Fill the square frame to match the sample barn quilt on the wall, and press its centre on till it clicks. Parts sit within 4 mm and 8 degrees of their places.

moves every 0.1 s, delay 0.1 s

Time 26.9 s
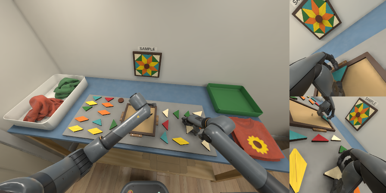C546 R570650326500600500463500593025t517518607i527575609m506544575r487540566e608599219 L495648362500600500504500400019t517478608i526430610m506455564r487458557e436614271

L500500501
hold
hold
Rt500505500i499494500 Lt501497499i500504498
Rt500510500i499490500 Lt501500500i500501500
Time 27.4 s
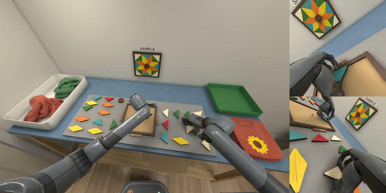C546 R570650326500600500463500593024t517518607i527575609m506544575r487540566e608599219 L495649363500600500504500400019t517478608i526430610m506455564r487458557e436614272

Rt500502500i500498499 Lt500501500i500499500
Rt501504499i500497498m500500497r500500498 Lt500502500i500498500
Rt501506498i500496497r500500497 Lt500503500i500497500
Rm500500497 Lt500504500i500495500m500501504r500501504
Ri499495499m500500497r500500497 Lt500502500m500501507r500502506
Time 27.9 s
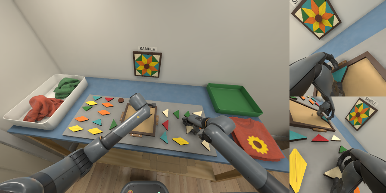C546 R570650325500600500463500593019t517522608i526570608m506544572r487540564e608599219 L495649363500600500504500400023t517481608i526428610m506455564r487458557e436614272

Rm500500497r500500497 Lm500502508r500502506
Rm500500497 Lm500500506r500501505
Rt501506498m500500497r500500497 Li500500499m500500504r500500504
R500498500 L500498500m500499503
R500494500m500500497r500501497 L500493500
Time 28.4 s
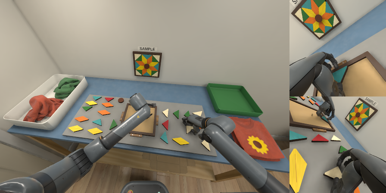C546 R570650325500600500463500593018t517522608i526570609m506544568r487540560e608599219 L495649363500600500504500400025t517482608i527425609m506457573r487460565e436614272

R496488502 L496489500500499500500r500500501
R489482505m500500497r500501498 L488487500
R476482510 L475489500499499500500
R460487517500499500500 L459492500499498500500
R450493522m500501499r500501499 L448496500500498500500e470500486
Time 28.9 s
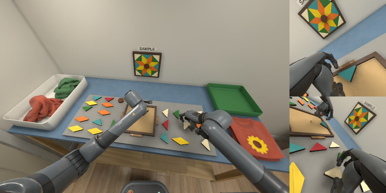C546 R562643329500600500463500593018t517522607i526571609m506544564r487542557e607600223 L487643363500600500506500400026t517482608i527425609m506456575r487460567e433614271

R445497524500499500500 L443499500500497500500e468498484
R443499525 L441500500500497500500e470497483
R443499524501498500500 L441500500500497500500e471497483
R444499524 L442500499500497500500e473495484
R444499524 L442500499500497500500
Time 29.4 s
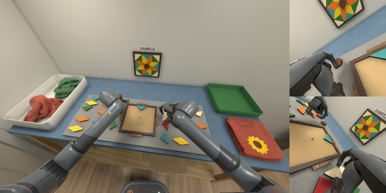C546 R532642343500600500460500592019t517522607i526571609m506545563r486542556e594611247 L455642363500600500511500401026t517482608i527425609m506456575r487460567e416613263

R443499524500499500500 L441499500500497500500
R443499524 L441499500500497500500
R444499524501499500500 L441500500
R444500525 L441501499500498500500
R445502524501499501500 L443503499500497500500
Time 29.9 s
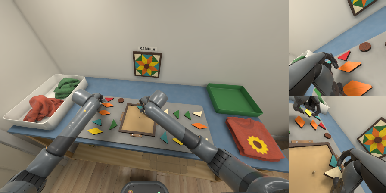C546 R501642357501600500459501591019t517523607i526571609m506545563r486542556e573613269 L422643364500600500516500401026t517482608i527425609m506456575r487460567e404609254

R448505522501498501500e469481534 L446508500500497500500
R458507518e482476534 L456511500500497500500
R473506514e489480525 L470511500
R487505507e495489513 L485507499
R497502502 L495502499
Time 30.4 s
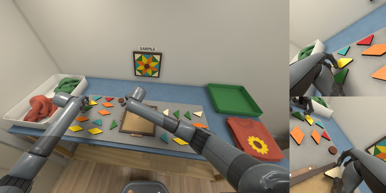C546 R478644368501600500457500590019t517523607i526571609m506545563r486542556e557603287 L399648364501600500520500402026t517482608i527425609m506456575r487460567e397605251

hold
hold
hold
hold
R499503500500499500500e501498502 L500502500
R499505500e503496504 L500505500500500501500
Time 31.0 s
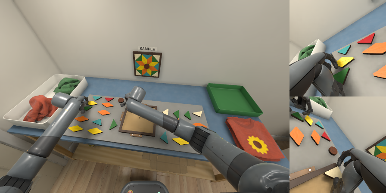C546 R478645368500600500457500590019t517523607i526571609m506545563r486542556e557602288 L398648364500600500520500402026t517482608i527425609m506456575r487460567e397605251

R500505500500499500500e504495505 L500507500
R500505500e504496504 L500507501
R500506499 L500505500
R500506500 L500503500
R500503501
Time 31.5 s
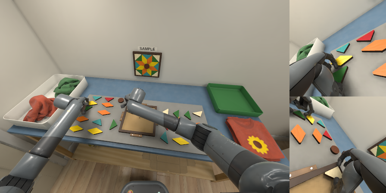C546 R477648368500600500456500590019t517523607i526571609m506545563r486542556e559600289 L398651365500600500520500402026t517482608i527425609m506456575r487460567e398606251

R499501501
R499500501
hold
hold
Rt500503499i500497499 Lt500495499i499505500
Rt500499500i500499500 Li499510500
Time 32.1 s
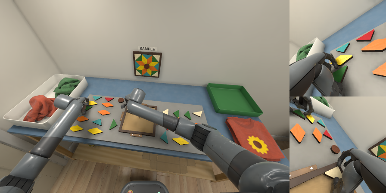C546 R477649368500600500456500590019t517522607i526571609m506545563r486542556e558600290 L398651365500600500520500402026t517482608i527425609m506456575r487460567e398606251

Ri500501500 Li499507501
Rt500498500i500502500 Lt501502500i500505500
Rt500497500i500503500m500500501 Lt501500500i500501499
Rt500496500i500504500m500499505r500499504 Lt501497499i500503498m500500498r500500498
Rm500500506r500498506 Li500501498m500500497r500500497
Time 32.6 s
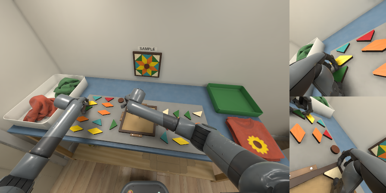C546 R477649368500600500456500590021t517520607i526572609m506545563r486542556e558600290 L398651365500600500520500402021t517481608i526432609m506456575r487460567e398606251

Rm500500506r500497507 Lt500495499i500504499
R500498500m500500506r500499506 L500498500t500495499m500500497r500500497
R500494500m500499505r500500504 L500494500i499507498m500500497r500500497
R503489500500499499500m500499504r500501503 L504488500500499500500t500494498i499508497m500500497
R509487498500497499500m500500502 L512482499500498500500m500500497r500500497
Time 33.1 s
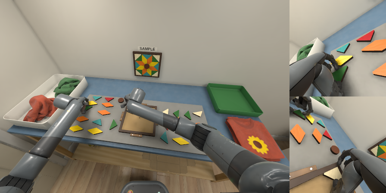C546 R477647368500600500456500590025t517518607i527575609m506544573r487540565e558600290 L398650364500600500520500402019t517479608i526431609m506456571r487460562e397606251

R519488496500494500500r500500501 L525482499500495500500
R530492494499491500500 L540488498500492500500t501494498m500500497r500500497e512508506
R538497493499489500500 L552493498500489500500
R542499493499487501500 L557497497500488500500t502494498m500500497r500499498
R543500492499486501500 L559500497499488500500
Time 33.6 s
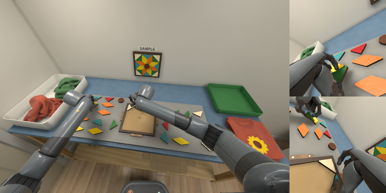C546 R489642366501600500445500583025t517518607i527575609m506544575r487540567e571599288 L415643363500600500532500405019t516479608i526431609m506456566r487460558e403609253

R543500492499487500500 L558501497499488500500
R543501492499487500500e539485489 L558501497500488500500m500499498r500499499
R543501492500486500500 L558500497500488501500
R544500492499486500500 L559500497500488501500
R544500492499487500500 L559501497500489500500e538502519
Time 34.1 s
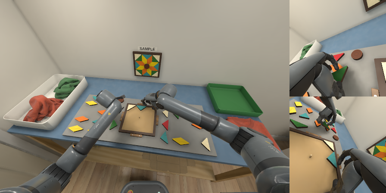C546 R515642360500600501423500564025t517518607i527575609m506544575r487540567e597591279 L450643361500600500555500417020t517479608i526431609m506455563r487458557e426617263

R542503492499487500500 L557502497499489500500e531497522
R540508492499487500500 L554504497499489500500e522491527
R532510495499490500500 L543505498500491500500e517491523
R522510497499493500500 L529505499500494500500e515495513
R512507498 L516504499
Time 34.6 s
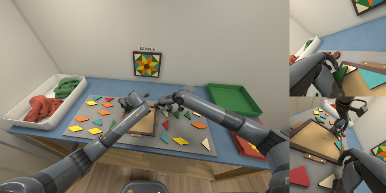C546 R534645356500600501411500546025t517518607i527575609m506544575r487540567e606585274 L477644359499600500570501428020t517479608i526431609m506455563r487458557e437614273

R504503499500499500500 L505502499500499499500
L501500500
hold
L500500500
R500498500
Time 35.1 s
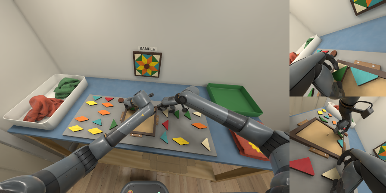C546 R538647356500600500410500543025t517518607i527575609m506544575r487540567e607585273 L481645359500600500572500430020t517479608i526431609m506455563r487458557e441613274

R500493500
R502483499
R505470498499499500500
R511464497499497500500
R518465496500496500500
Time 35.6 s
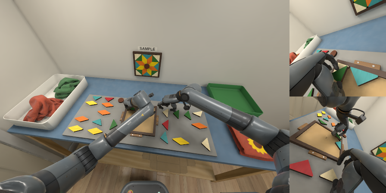C546 R539639355500600500410500543025t517518607i527575609m506544575r487540567e609582273 L481645359500600500572500430020t517479608i526431609m506455563r487458557e440613274

R523470494500495500500
R526474493499495500500
R526479493499495500500
R524483494500495500500
R520488495500496500500
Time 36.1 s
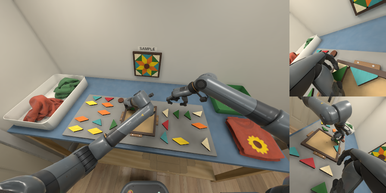C546 R551623352500600500406500535025t517518607i527575609m506544575r487540567e616572268 L481645359500600500572500430020t517479608i526431609m506455563r487458557e440614274

R514493496499497500500
R508496498
hold
hold
hold
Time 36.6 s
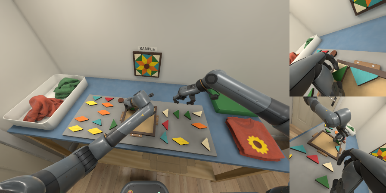C546 R557619350500600500405500530025t517518607i527575609m506544575r487540567e618569265 L481645359500600500572500430020t517479608i526431609m506455563r487458557e440613274

R496508501500501500500 L500501500500499500500
R492517502500502500500 L500503499500497500500
R486526504500504500500 L500504499
R481531506500506500500 L499505500
R478529507500507500500 L499504500
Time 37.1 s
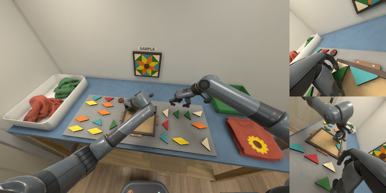C546 R553628352500600499406500535025t517518607i527575609m506544575r487540567e616573267 L481647358500600500574500432020t517479608i526431609m506455563r487458557e441614274

R478524506501506500500 L500504500
R484514504501505500500 L500502501
R491504503501503500500 L499501501
R495500501
hold
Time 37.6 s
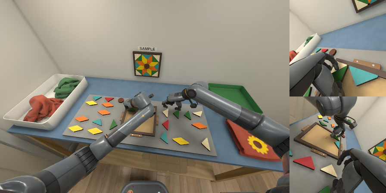C546 R544637354500600500410500543025t517518607i527575609m506544575r487540567e612580270 L481648359500600500573500432020t517479608i526431609m506455563r487458557e441614273

hold
hold
Lt500497499i500504499
Lt501500500i500501500
Lt500501500i500499500
Lt500502500i500498500
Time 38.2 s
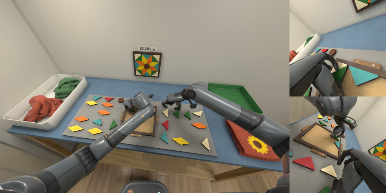C546 R544637354500600500410500543025t517518607i527575609m506544575r487540567e612580270 L481648359500600500573500432020t517479608i526431610m506455563r487458557e441614273

Lt500503500i500497500
Lt500504500i500495500m500501504r500501503
Lt500502500m500500506r500501505
Lm500500506r500500506
Lm500500506r500501506
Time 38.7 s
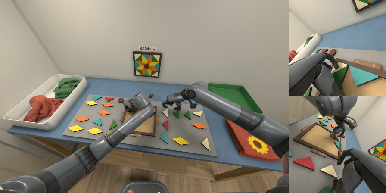C546 R544637354500600500410500543025t517518607i527575609m506544575r487540567e612580270 L481648359500600500574500432026t517483608i526425609m506455567r487459560e441614273

Lm500500505r500501505
R498504500 L500497500m500501505
R495511501 L500493500r500500502
R491514501 L496490499500502500500t501500499
R485510502 L489488496500506500500
